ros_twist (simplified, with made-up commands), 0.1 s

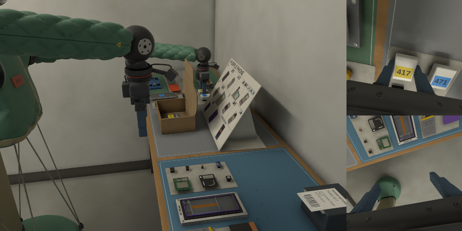R 650 -492 290, 0 0 -100, 0 -100 0, 110. L 965 435 26, 0 0 -100, 6 -100 0, 43. Base. Camera 686 -1261 650, 5 91 -41, 100 -8 -4

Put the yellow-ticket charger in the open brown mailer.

right_twist: {linear: {x: 0.000, y: 0.000, z: 0.000}, angular: {x: 0.00, y: 0.00, z: 0.00}}
right_gripper: {position: 0.110}
left_twist: {linear: {x: 0.001, y: -0.003, z: 0.057}, angular: {x: 0.00, y: 0.00, z: 0.00}}
left_gripper: {position: 0.038}
cmd_vel: {linear: {x: 0.000, y: 0.000}, angular: {z: 0.00}}
